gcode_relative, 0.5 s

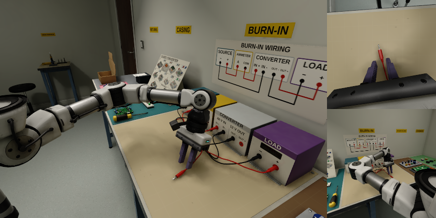R 651 -242 45, -33 0 -94, 5 100 -1, 26. Base. Camera 307 -539 466, 58 69 -43, 76 -65 -2

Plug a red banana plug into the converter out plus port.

G91 G1 X-20.4 Y0.6 Z-29.4 A0.0 B-0.1 C1.2 S26.0
